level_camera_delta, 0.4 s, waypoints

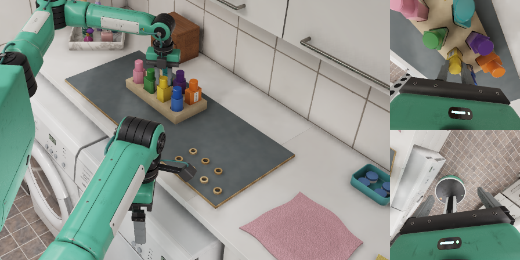R -81 796 697, 0 100 0, -3 0 -100, 110. L -79 978 1476, 0 100 0, 99 0 -11, 29. Base. Camera 1101, 2 63 78, 100 -3 0

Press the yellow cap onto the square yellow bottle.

R500500500500500500500 L500504500500500501516 B500500500
